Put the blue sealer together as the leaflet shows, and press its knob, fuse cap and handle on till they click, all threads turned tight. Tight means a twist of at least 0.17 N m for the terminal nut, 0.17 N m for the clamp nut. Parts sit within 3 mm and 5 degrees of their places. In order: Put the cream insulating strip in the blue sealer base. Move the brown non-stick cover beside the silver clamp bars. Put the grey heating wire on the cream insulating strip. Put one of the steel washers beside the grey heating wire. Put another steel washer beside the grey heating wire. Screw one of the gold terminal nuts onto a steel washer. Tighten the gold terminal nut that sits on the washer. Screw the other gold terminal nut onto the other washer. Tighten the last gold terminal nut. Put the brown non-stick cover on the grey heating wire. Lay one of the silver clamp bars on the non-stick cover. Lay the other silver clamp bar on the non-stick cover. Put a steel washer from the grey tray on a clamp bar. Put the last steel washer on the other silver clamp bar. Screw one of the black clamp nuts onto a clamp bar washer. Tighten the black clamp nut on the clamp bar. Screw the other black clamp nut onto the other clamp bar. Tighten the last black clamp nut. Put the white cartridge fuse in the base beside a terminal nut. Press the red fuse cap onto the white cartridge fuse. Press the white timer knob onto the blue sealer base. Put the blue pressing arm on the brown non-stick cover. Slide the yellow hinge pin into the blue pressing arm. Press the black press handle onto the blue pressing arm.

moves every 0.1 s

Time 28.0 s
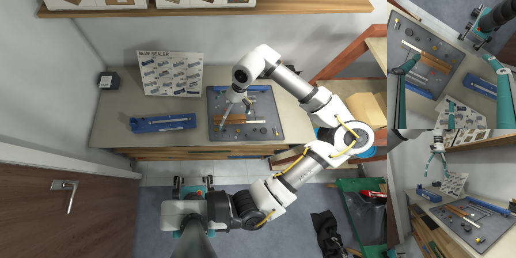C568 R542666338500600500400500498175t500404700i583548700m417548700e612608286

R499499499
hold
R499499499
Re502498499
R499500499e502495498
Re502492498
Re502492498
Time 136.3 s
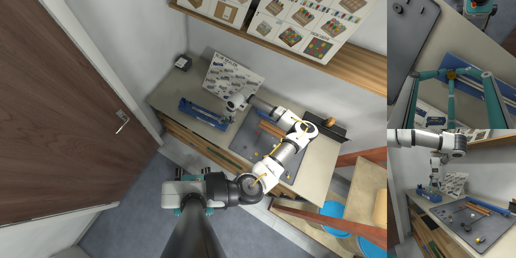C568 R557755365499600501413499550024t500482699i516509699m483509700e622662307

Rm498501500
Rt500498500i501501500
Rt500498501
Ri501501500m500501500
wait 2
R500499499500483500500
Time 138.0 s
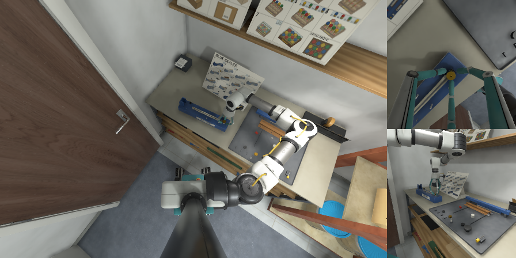C568 R557756365500600498482498402031t500478700i519511699m481511700e621662309

R499498499500428500500
R499498499501428500500e500498500
R499499498501429500500
R498499499500429500500
R499499498500429500500e500498500
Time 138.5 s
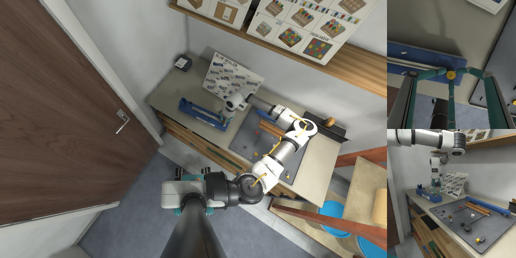C568 R557756365501600499577499436031t500478700i519511699m481511700e621661309

R499499499500428500500
R499498499500428500500
R499498499500428500500
R499498499500428500500e502497498
R499499499500428500500
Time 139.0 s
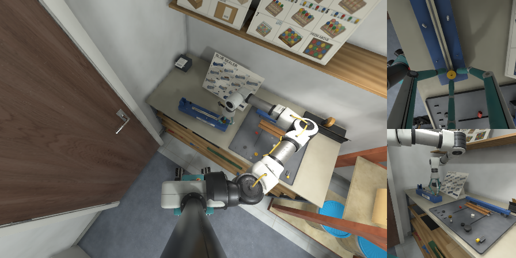C568 R557755365501600500593499537031t500478700i519511699m481511700e621660309

R499499499500428500500
R499499498500429500500
R500499498500430500500e503496497
R500499499500436500500
R499499499500445500500t500503500i498499500m503499500
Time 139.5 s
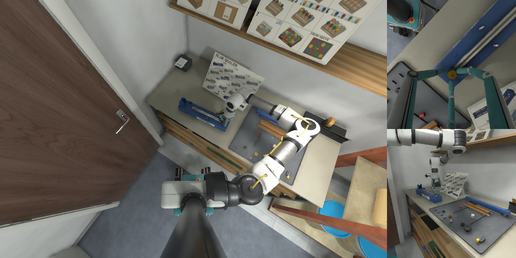C568 R557755365500600501525499597031t500478700i519511699m481511700e622658309

R499498499500463500500t500505500i496498500m505497500
R499498499500480500500t500505500
Rt500505500i497498500m504497500
R499499499t500502499i497498499m503498499
Rt500507497i490493496m511494496
Rt500513495i481488493m519489492
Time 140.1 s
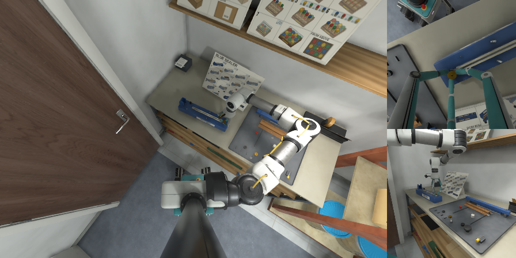C568 R557755365500600501492499600019t500485698i515510699m487508699e622658308

Rt500516494i478486491m522487490
Rt500516494
R499498499500509500500i478486490m522487490
R499498499500524500500t500517494
R499498499500542500500m522486490
R498498499500556500500i476486490m522485490
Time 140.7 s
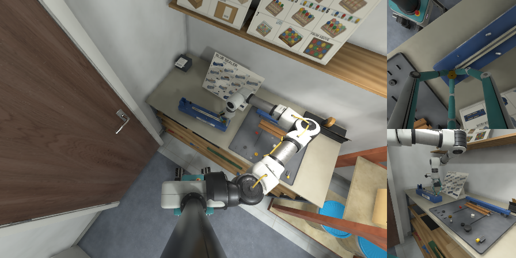C568 R557755365500600501515499599018t500486698i515509699m488508699e622658308

R498498499500564500500e500500500
R499498499500567500500m522484490
R499498499500569500500
R499498499500569499500
R499498499500569499500
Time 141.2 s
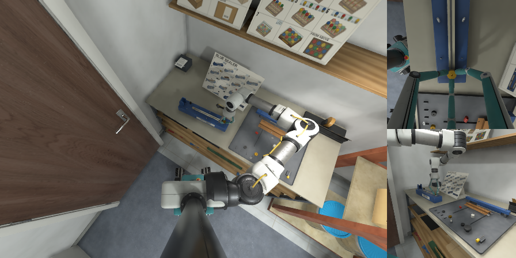C568 R557755365501600500591499542018t500485698i514508699m488507699e621659309

R499498500500569499500e500501500
R500498499501569500500
R500498499501570500500
R500499499500570500500
R500498500500570500500e501501499
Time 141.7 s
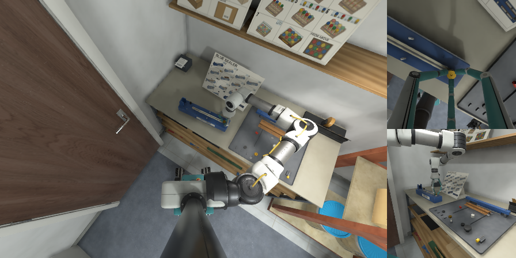C568 R557756365501600499583499444018t500484698i514508699m487507699e621661309

R500498499500569500500
R500498499500569499500
R501498499500569499500
R501498499500569500500
R501498499500570500500e503502496
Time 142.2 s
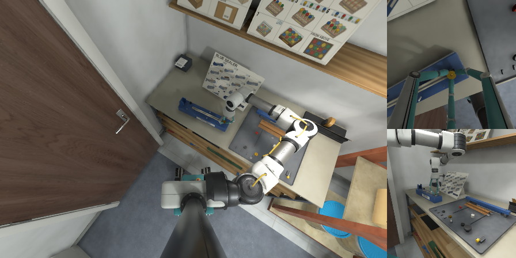C568 R557755365500600499495499400018t500485698i513508699m487507699e622661309

R501498498500570500500t500519493i479486490m522484489
R501498498500570500500
R501498498500569500500e502500497
R501498498499566500500
R501498498499559500500
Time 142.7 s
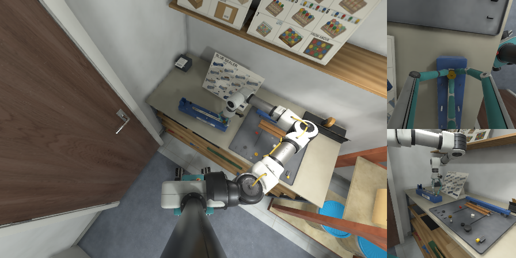C568 R557756365498600500412498453018t500485698i515507699m487507699e622662308

R500499497499553500500t500518494i476489490
R499499496500548500500i474489489m523488489
R499498496500545500500
R499498497500541500500
R498498497499535500500e501500499
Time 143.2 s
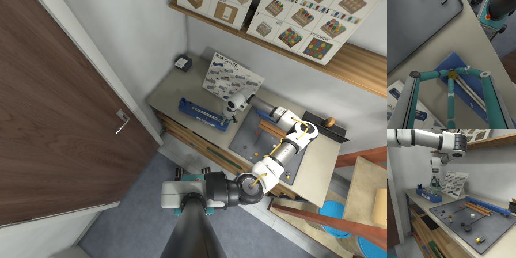C569 R557756365498600501403498523017t500487698i516506699m487506698e623663307

R498498497499528500500t500516495i472491489m522486490
R498498496499520500500
Ri470494489m520484490
Rt500508497i485497495m510491495
R497498497500502500500t500499500i500499500m500499500
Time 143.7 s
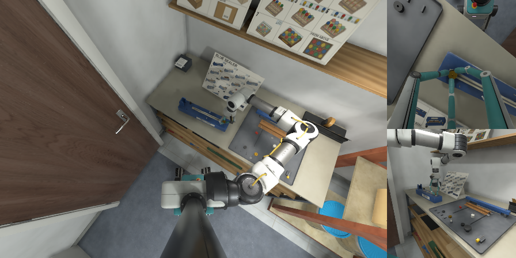C569 R557756365498600500413498549017t500487698i517506699m488507698e622663307

Ri501500500m499500500
Rt500499500i501500500m499500500
R498499498t500499500i502501500m500500499
Rt500498500i503502500m499501500
Rt500498499i502501500m499501499
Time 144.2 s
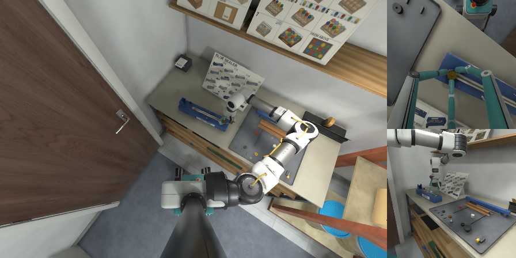C568 R557755365498600500413498550024t500483698i520506699m484509699e622663307

hold
R499497499
R499488499
R499479499
R499481499t500500501i500501500m499501501
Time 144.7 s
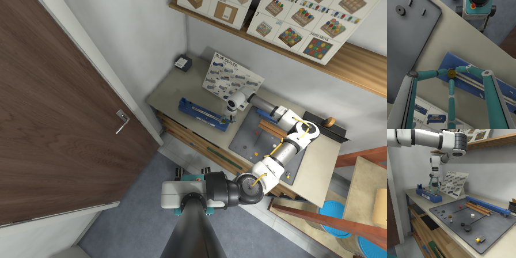C568 R557753365498600500413498550026t500482697i521507699m484510698e623662307

R499489499t500498501i499502500m498501501
Rt500497501i499503500m498501501
Rt500497501i499503500
R499498499m498501500
hold
Rm499500500
R500498498500499499500
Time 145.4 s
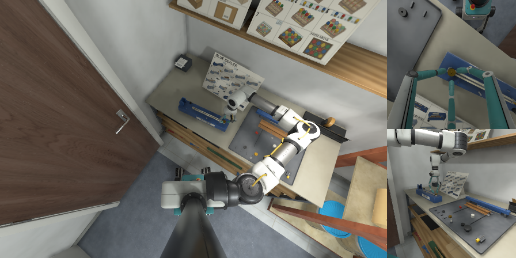C568 R557750365498600500413498550031t500478699i519511699m481511699e623661307

R503494496500492500500
R506490492500483500500
R512492486500469500500
R517498480500458500500e516495478
R521504477500450500500
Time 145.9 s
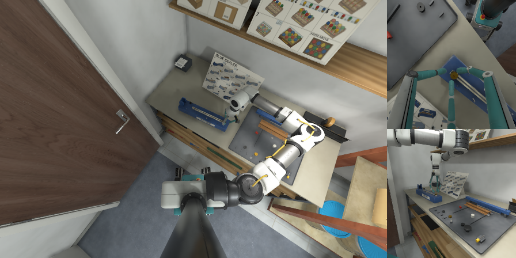C568 R561748361498600500402498521031t500478699i519511699m481511699e627660302

R522505476500447500500
R522506476500446500500
R522505475500446500500
R522505475500446500500
R522505475500446500500
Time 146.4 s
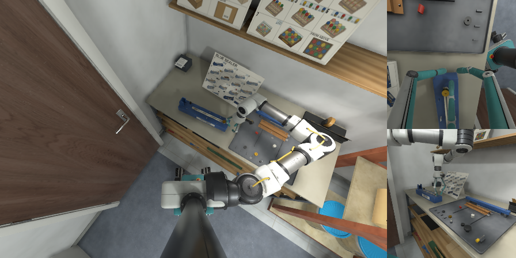C568 R571751351498600499417498445031t500478699i519511699m481511699e633659291

R521505476500446500500
R521505477500446500500e512495472
R521505476500446500500
R522505476500446500500
R522506475500446500500
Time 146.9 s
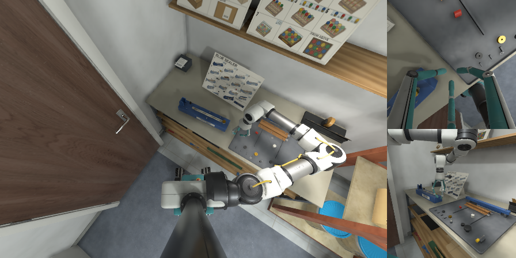C568 R580753341499600498483498402031t500478699i519511699m481511699e638658279

R522506475500446500500
R522505476500446500500
R522505476500445500500
R522505476500445500500
R521505475500446501500
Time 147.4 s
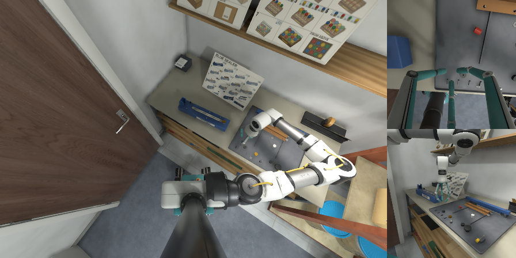C568 R590756331501600498560498420031t500478699i519511699m481511699e641657265

R522505475500446501500
R522505475500446501500
R522505476500446500500
R522505476501446500500
R522505476501446500500
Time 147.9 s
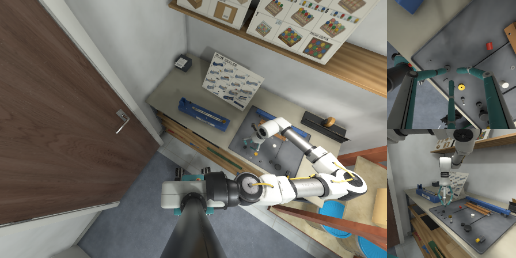C568 R599759322500600499598499479031t500478699i519511699m481511699e643655251

R522505475500446501500
R522505476500445501500e499497466
R521505476500446500500e498498465
R520505478500449500500e497498469
R517505479500455500500e497494474
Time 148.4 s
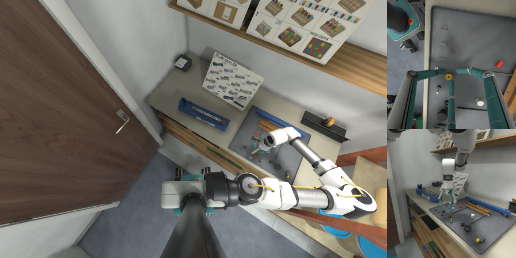C568 R609762312500600500583500556031t500478699i519511699m481511699e642653237

R513509485500466500500e498496484
R509512489500477500500
R504511494500488500500
R501508497
hold
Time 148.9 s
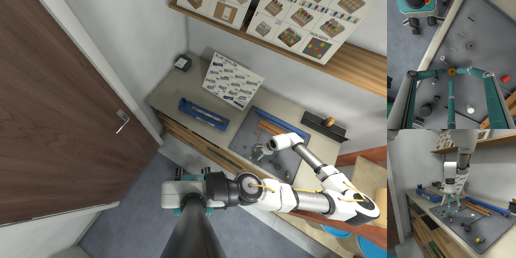C568 R614767307500600500553500585031t500478699i519511699m481511699e641652233

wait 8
R499499500
hold
hold
hold
R498506500
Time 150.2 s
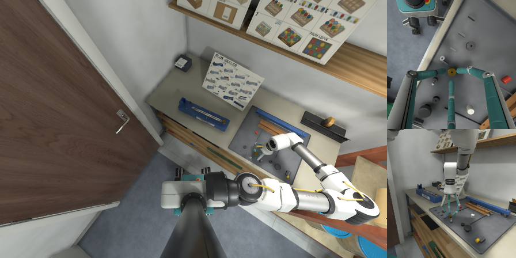C568 R614767307500600500553500585031t500478699i519511699m481511699e641652234

R497513501
R497515501
R498511501
hold
hold
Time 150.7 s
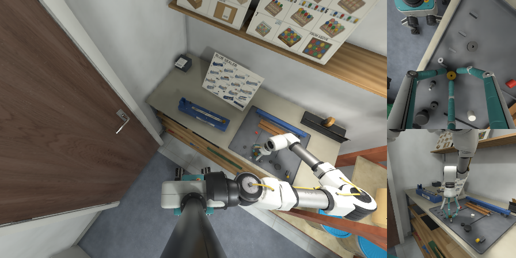C568 R613772307500600500553500585031t500478699i519511699m481511699e642653238

hold
Rt500502500i498499500m502499500
Rt500504500i496498500m503498500
Rt500504500m503498500
Rt500504500i496498500m503498500
Rt500504500i496498500m504498500
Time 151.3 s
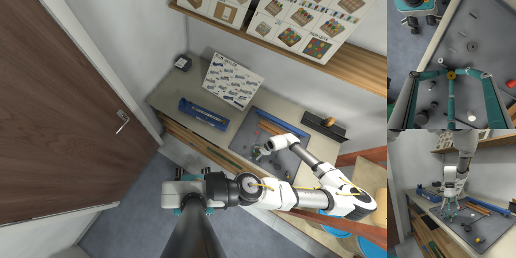C568 R613772307500600500553500585022t500483699i515508699m484509699e642653237

hold
Rt500506498i492496497m508495497
Rt500513495i483490493m518490493
Rt500520492i475485488m525485488
R499495499
R499490499t500518493m523485489
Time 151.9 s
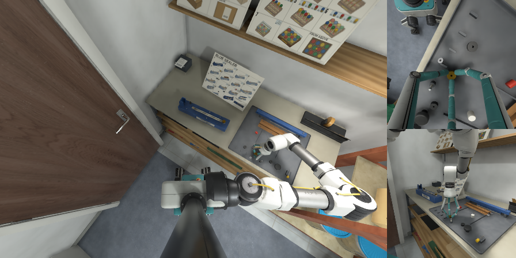C568 R613772307500600500553500585018t500485698i513508699m486509698e642653237

R499481499i477485489
R499475499m523485490
R499479499
hold
hold
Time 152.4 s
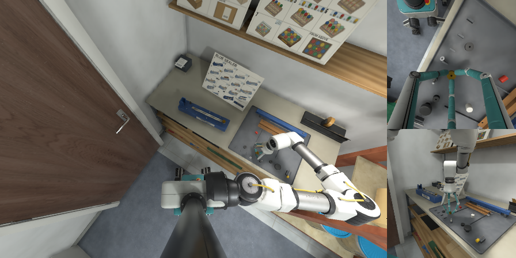C568 R613765307500600500553500585018t500485698i513508698m486509699e641651234

hold
R489496509500497500500
R478492519500494500500
R464487533500491500500
R455484542500489500500
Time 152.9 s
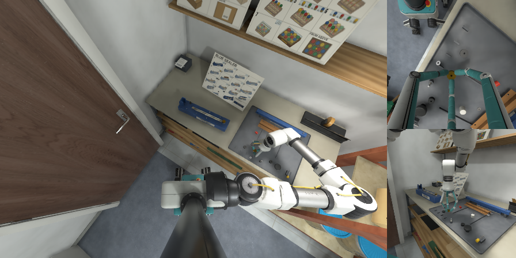C568 R607763313500600500548500588018t500485698i513508698m486509699e642653241

R449482547500487500500i478484490m522484490
R446482548500487500500
R445481548500487500500
R445481547501487500500
R444481546501486500500e483506567
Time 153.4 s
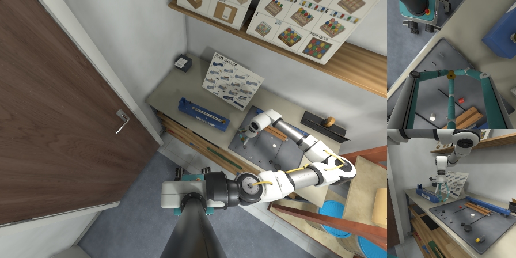C568 R585756334500600500530500595018t500485698i513508699m486508698e640658269

R443482545501486500500e478501568
R443483545501486500500e474501566
R443484545501487500500e469502564
R442487544501487500500e466502561
R441489543500486500500
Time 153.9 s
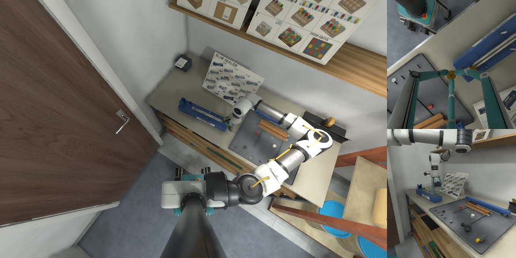C568 R561749353500600500511500599018t500485698i513508699m486508698e629659299

R440493543501486500500
R439496543501486500500
R438498541501486500500
R438499541501486500500
R438500540501486501500
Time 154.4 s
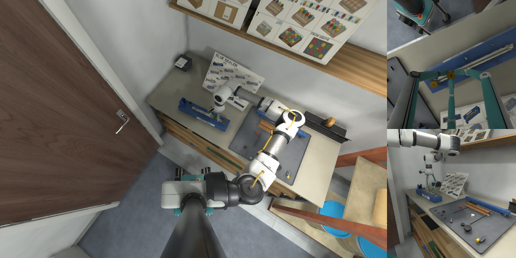C568 R536747372500600500489500599018t500485698i513508699m486508698e608660323

R438501539501486501500
R437500538501487501500
R437500538501487500500
R440499535502487500500
R446500531502488500500i478483490m522484490
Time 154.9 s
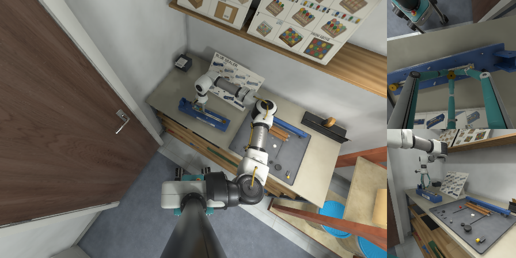C569 R510748389499600500470500595018t500485698i513508699m486508698e581662338

R460503523502491500500
R474507514501495500500
R487508507501497500500
R495506502
R499503500
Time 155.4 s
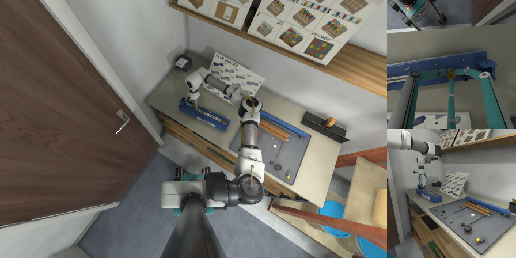C569 R499751396500600500461499592018t500484698i513507699m486508698e569664341

hold
hold
R499499499
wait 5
R499498498
Rt500518494i479483489m521483490
hold
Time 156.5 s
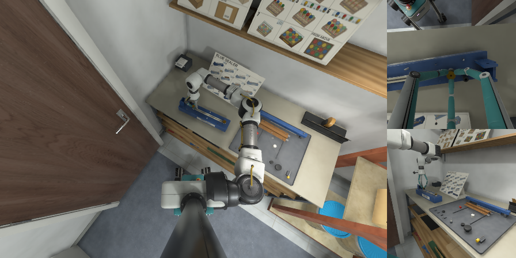C569 R499751396499600501461499592018t500484698i513507699m486507698e569665341

hold
R499500499500498500500
R499500499500495500500
R499500498500493500500
R500500498500492500500
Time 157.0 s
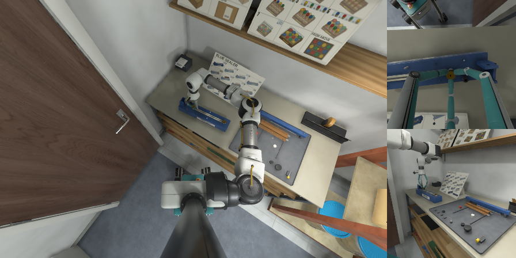C569 R499751396499600501457499590018t500484699i512506698m485507698e569665341

R500500498499492500500
R500501499499492500500
R499501499500493500500
R499502499500495500500
R499503499500497500500
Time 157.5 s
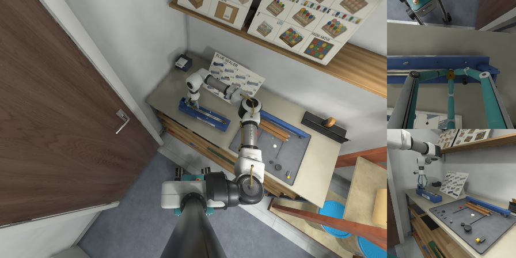C569 R499752396499600500447499585018t500484699i512506698m485507698e569665341

R500504499i480484490m522485490
R499505499
R499505498
hold
hold
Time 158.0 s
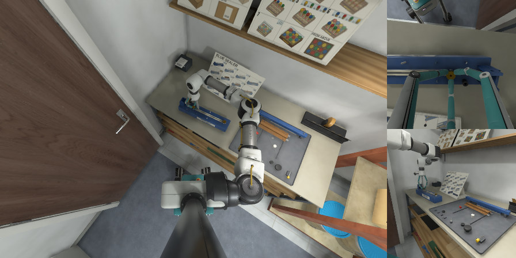C569 R499754396499600500447500585018t500484699i512506698m486507698e569666341

hold
hold
hold
hold
hold
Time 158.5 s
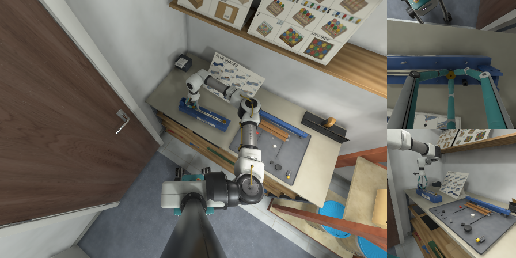C569 R499754396499600500447499585018t500484699i512506698m486507698e569666341

hold
Rt500519493i481483490
hold
hold
R499500498500512500500
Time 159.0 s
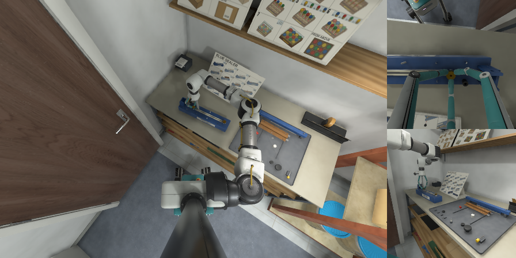C569 R499754396499600500447499585018t500484698i513506698m486507698e569666341

R499500498500529500500
R499500498500548500500e500499500
R499500497500561500500
R499500497500569500500
R499500497500572500500i479484490m520482490
